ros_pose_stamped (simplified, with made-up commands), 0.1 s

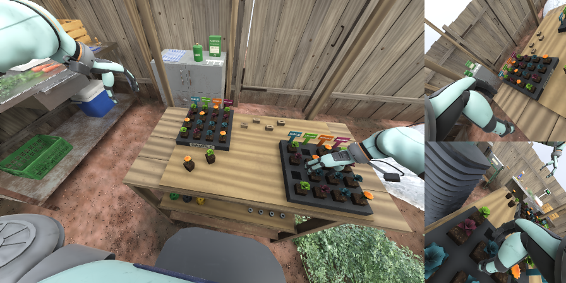R 418 -317 87, 0 0 -100, 1 100 0, 53, tips 13 6 105, 18 72 106, 3 72 106. L 449 347 323, 0 0 -100, -97 26 0, 63, tips 13 -1 104, 18 -77 105, 3 -77 105. Base. Head 10 46. Camera 110 14 559, 63 12 -77, 18 -98 -1
right_pose: {position: {x: 0.4178, y: -0.3172, z: 0.0873}, orientation: {x: 0.007, y: 1.000, z: -0.001, w: 0.002}}
right_gripper: {position: 0.0526}
right_thumb: {thumb_x: 0.0126, thumb_y: 0.0063, thumb_z: 0.1048}
right_index: {index_x: 0.0183, index_y: 0.0715, index_z: 0.1058}
right_middle: {middle_x: 0.0034, middle_y: 0.0716, middle_z: 0.1055}
left_pose: {position: {x: 0.4493, y: 0.3471, z: 0.3226}, orientation: {x: -0.609, y: 0.793, z: 0.001, w: 0.001}}
left_gripper: {position: 0.0633}
left_thumb: {thumb_x: 0.0132, thumb_y: -0.0013, thumb_z: 0.1040}
left_index: {index_x: 0.0179, index_y: -0.0774, index_z: 0.1055}
left_middle: {middle_x: 0.0029, middle_y: -0.0770, middle_z: 0.1050}
base: {forward: 0.0000, left: 0.0000, turn_left: 0.000}
head: {pan: 0.177, tilt: 0.797}

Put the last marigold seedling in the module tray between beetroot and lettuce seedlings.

right_pose: {position: {x: 0.4165, y: -0.2934, z: 0.1269}, orientation: {x: 0.016, y: 1.000, z: -0.001, w: 0.001}}
right_gripper: {position: 0.0641}
right_thumb: {thumb_x: 0.0127, thumb_y: 0.0006, thumb_z: 0.1047}
right_index: {index_x: 0.0182, index_y: 0.0777, index_z: 0.1055}
right_middle: {middle_x: 0.0034, middle_y: 0.0774, middle_z: 0.1054}
left_pose: {position: {x: 0.4494, y: 0.3472, z: 0.3225}, orientation: {x: -0.609, y: 0.793, z: 0.001, w: 0.001}}
left_gripper: {position: 0.0637}
left_thumb: {thumb_x: 0.0132, thumb_y: -0.0011, thumb_z: 0.1040}
left_index: {index_x: 0.0179, index_y: -0.0776, index_z: 0.1055}
left_middle: {middle_x: 0.0030, middle_y: -0.0772, middle_z: 0.1050}
base: {forward: 0.0000, left: 0.0001, turn_left: 0.000}
head: {pan: 0.175, tilt: 0.796}
